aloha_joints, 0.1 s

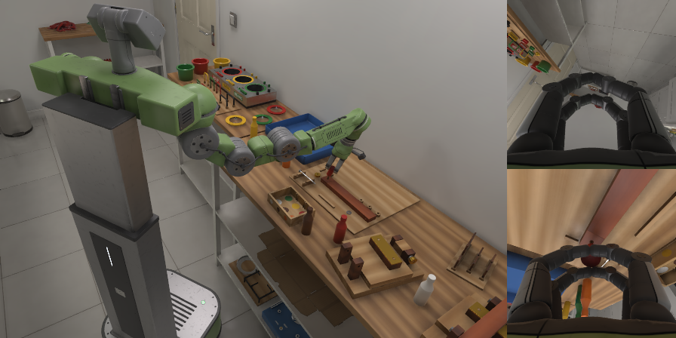R joints 39 50 31 22 66 -140 -160, 563 -525 91, 5 22 -97, -100 4 -4, 0, tips 18 -8 131, 18 4 131, -18 6 131, -18 -6 131. L joints 65 -24 87 85 77 -137 -27, 357 549 263, 61 35 -71, -74 57 -35, 0, tips 19 6 141, 18 -3 142, -18 -4 141, -18 5 141. Torso joints 660. Base. Camera -672 -759 961, 72 35 -59, 46 -89 4
[1.137, -0.411, 1.521, 1.480, 1.347, -2.395, -0.464, 0.00, 0.019, 0.006, 0.141, 0.018, -0.003, 0.142, -0.018, -0.004, 0.141, -0.018, 0.005, 0.141, 0.683, 0.877, 0.550, 0.379, 1.157, -2.445, -2.787, 0.00, 0.018, -0.008, 0.131, 0.018, 0.004, 0.131, -0.018, 0.006, 0.131, -0.018, -0.006, 0.131, 0.660, 0.000, 0.000, 0.000]

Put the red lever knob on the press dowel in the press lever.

[1.134, -0.410, 1.522, 1.480, 1.346, -2.395, -0.463, 0.00, 0.019, -0.022, 0.119, 0.018, 0.036, 0.104, -0.018, 0.035, 0.105, -0.018, -0.034, 0.105, 0.642, 0.801, 0.611, 0.438, 1.084, -2.458, -2.757, 0.00, 0.018, -0.006, 0.129, 0.018, 0.000, 0.128, -0.018, 0.002, 0.129, -0.018, -0.002, 0.129, 0.660, 0.000, 0.000, 0.000]
